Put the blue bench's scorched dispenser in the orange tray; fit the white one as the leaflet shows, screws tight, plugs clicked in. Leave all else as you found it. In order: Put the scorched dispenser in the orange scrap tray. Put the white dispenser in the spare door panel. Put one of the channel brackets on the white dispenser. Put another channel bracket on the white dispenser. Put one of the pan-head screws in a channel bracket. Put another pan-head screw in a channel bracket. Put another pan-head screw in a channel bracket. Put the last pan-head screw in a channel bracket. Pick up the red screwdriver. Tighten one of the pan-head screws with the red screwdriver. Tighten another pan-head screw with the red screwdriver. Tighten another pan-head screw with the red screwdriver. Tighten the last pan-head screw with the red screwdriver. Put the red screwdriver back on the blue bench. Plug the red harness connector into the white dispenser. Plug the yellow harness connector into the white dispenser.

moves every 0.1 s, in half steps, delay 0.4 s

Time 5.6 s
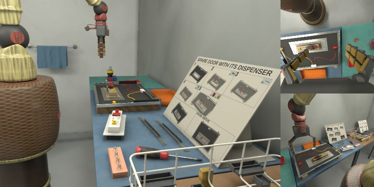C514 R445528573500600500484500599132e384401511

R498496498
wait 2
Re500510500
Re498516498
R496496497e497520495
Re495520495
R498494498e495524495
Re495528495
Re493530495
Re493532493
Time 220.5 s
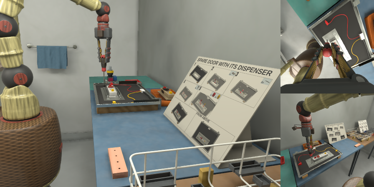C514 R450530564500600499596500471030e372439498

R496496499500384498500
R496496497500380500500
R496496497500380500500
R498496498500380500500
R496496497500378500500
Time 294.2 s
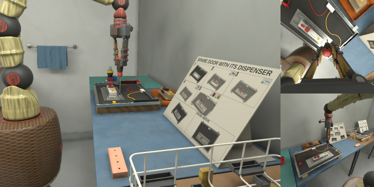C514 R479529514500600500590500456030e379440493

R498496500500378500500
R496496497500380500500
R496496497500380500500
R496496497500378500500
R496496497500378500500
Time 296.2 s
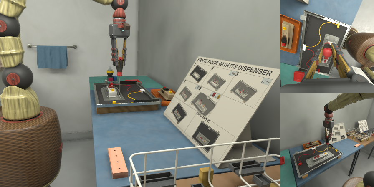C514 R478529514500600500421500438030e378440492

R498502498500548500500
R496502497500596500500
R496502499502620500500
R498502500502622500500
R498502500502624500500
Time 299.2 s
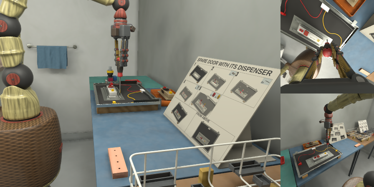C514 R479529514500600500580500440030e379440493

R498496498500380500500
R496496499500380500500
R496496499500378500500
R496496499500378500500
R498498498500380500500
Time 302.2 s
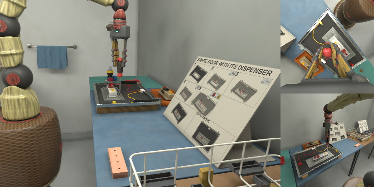C514 R478530515500600499416500555030e379440493

R500502498502622498500
R500502498502622498500
R500502498500622498500
R498502498500622498500
R498502498501624496500
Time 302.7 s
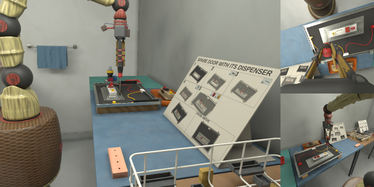C514 R479530515499600499508501600030e379440493

R499502496501624496500
R499502496500622498500
R499502496500622498500
R499502496500624498500
R497502495500616498500
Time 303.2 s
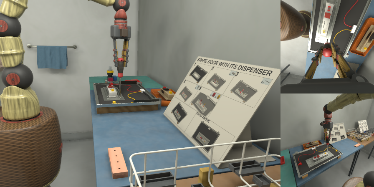C514 R479530515499600499591501540030e380440493

R498502498500574498500
R498502498500530498500
hold
R498502498500502498500
hold
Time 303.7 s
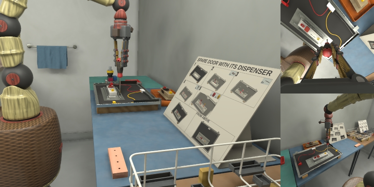C514 R479530514499600500580501440030e379440493

hold
R498494498
R500488498500492498500
R500488498500452498500
R498492498500410498500
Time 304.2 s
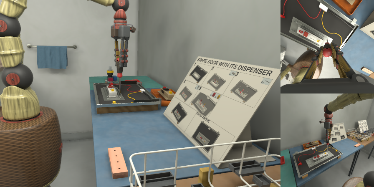C514 R479530514499600500571501430030e379440493

R496494497500384500500
R498496500500380500500
R500496500500380500500
R498496500500380500500
R498496498500378500500
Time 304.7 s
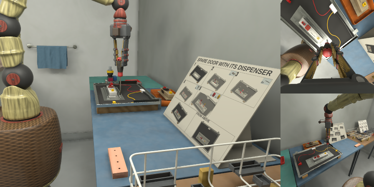C514 R479529514500600500594500465030e378440493

R496496497500378500500
R496496499500378500500
R496496499500380500500
R496496499500380500500
R496498497500378500500
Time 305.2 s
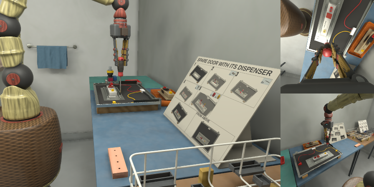C514 R479529515500600500575500566030e379440493

R496496497500378500500
R497496495500378500500
R498496498500380500500
R496498497500380500500
R496496497500378500500
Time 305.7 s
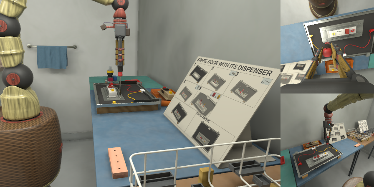C514 R479529515500600500478500598030e378440493

R497496495500378498500
R499496496500378498500
R499496496500380500500
R499496496500380500500
R499498496500386500500
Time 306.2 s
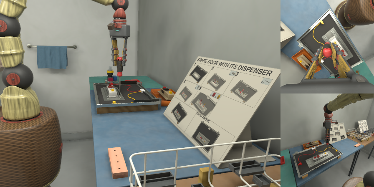C514 R478529515500600500404500528030e378440493

R499504496500426500500
R498508498500478500500
R498506500500542500500
R496500499500590500500
R496502499500616500500
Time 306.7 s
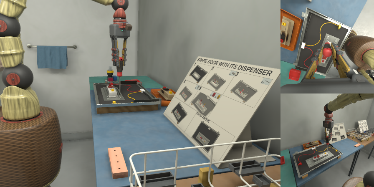C514 R478529514500600500426500433030e378440492

R498502500502622500500
R498502500502622500500
R498502500502622500500
R498502500502622500500
R500500500502622500500
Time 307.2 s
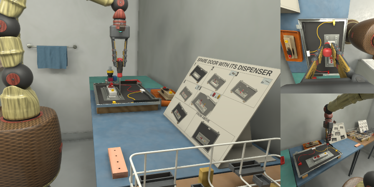C514 R478530515500600499401500484030e378440493

R500502500502622498500
R500502500502622498500
R500500498502622498500
R500500498502622498500
R500500498502622498500
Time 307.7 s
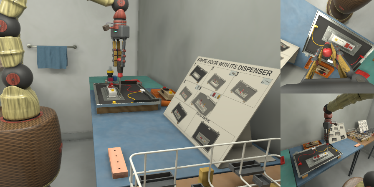C514 R479530515500600499439500579030e379440493

R500502498502620498500
R500500498503620496500
R500500498501622496500
R500500498501622496500
R501502496500622498500
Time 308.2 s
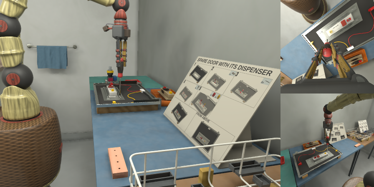C514 R479530515499600499540501592030e380440493

R499500496501622496500
R499500496501622496500
R499500496501622496500
R499500496500614498500
R498494498500574498500
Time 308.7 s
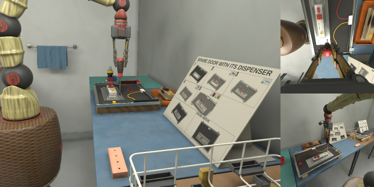C514 R479530515499600500600501509030e380440493

R498488498500524498500
R498488498500458498500
R498490498500410498500
R498496498500384500500
R500496500500380500500
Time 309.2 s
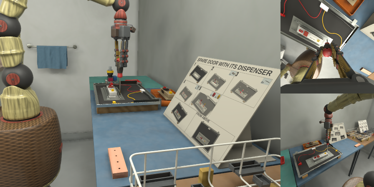C514 R479530514499600500572501431030e379440493

R500496500500378500500
R498496500500378500500
R496496499500380500500
R496496499500380500500
R496496497500378500500
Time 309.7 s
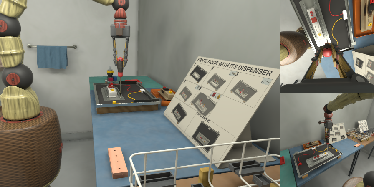C514 R479529515500600500600500507030e379440493

R496496497500378500500
R496496497500380500500
R498496500500380500500
R498498498500378500500
R496498497500378500500
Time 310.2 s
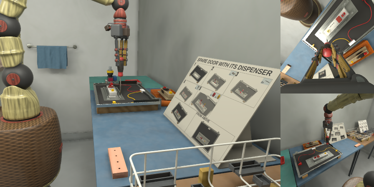C514 R479529515500600500541500591030e379440493

R497496495500378500500
R496496497500378500500
R496496497500380500500
R496496497500380500500
R497496495500378500500
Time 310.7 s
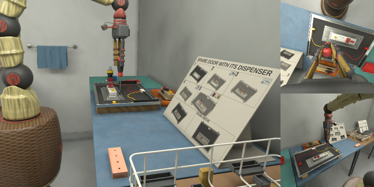C514 R479529515500600500440500580030e378440493

R499496496500378500500
R499496496500380500500
R499498496500388498500
R499504496500426498500
R499508496500470500500
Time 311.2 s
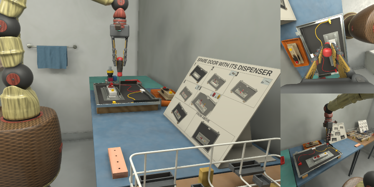C514 R478529515500600500401500485030e378440492

R498506498500494500500
hold
hold
R498500498500548500500
R498500500500596500500
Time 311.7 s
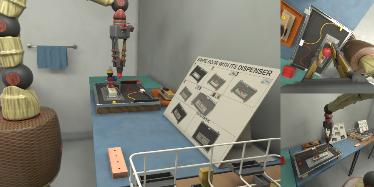C514 R478530514500600500430500429030e378440492

R498500500500620500500
R498500500500622498500
R498500500502624498500
R498500500502624498500
R500500500502624498500
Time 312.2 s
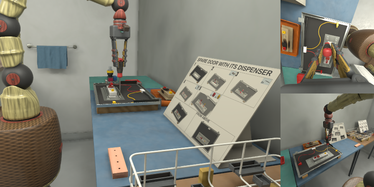C514 R478530515500600499407500463030e379440493

R500500500502622498500
R500500500502622498500
R500500500502624498500
R500500500502624498500
R500500498502622498500
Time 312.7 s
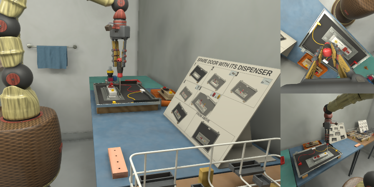C514 R478530515500600499423500564030e379440493

R500500498502622498500
R500500498503624496500
R500500498501624496500
R500500498501624496500
R500500498501622496500
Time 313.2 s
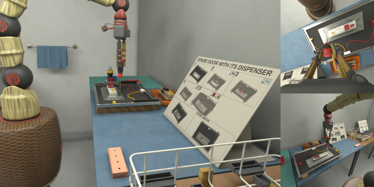C514 R479530515499600499518501598030e380440493

R501500496501622496500
R499500496501622496500
R499500496501624496500
R499500496501624496500
R499500496500616498500
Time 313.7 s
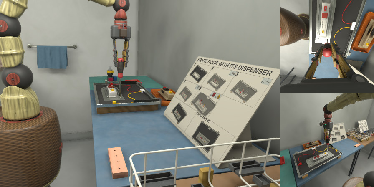C514 R479530515499600499595501531030e380440493

R498494498500576498500
R498488498500524498500
R498488498500460498500
R498490498500410498500
R498496500500384498500
